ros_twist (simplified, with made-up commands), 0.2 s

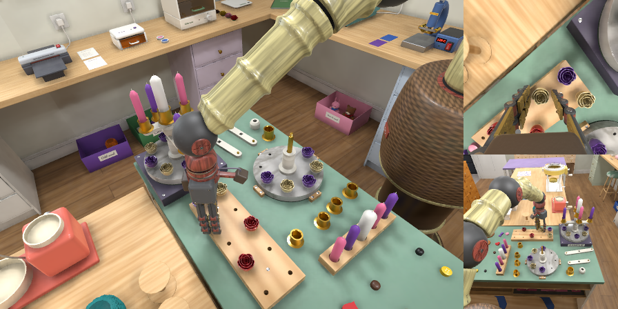R 659 477 53, 1 0 -100, 24 -97 0, 49. Camera 468 812 639, 25 -67 -70, -96 -28 -7

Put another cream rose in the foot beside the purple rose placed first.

twist: {linear: {x: 0.003, y: 0.001, z: -0.005}, angular: {x: -0.01, y: 0.01, z: 0.00}}
gripper: {position: 0.029}
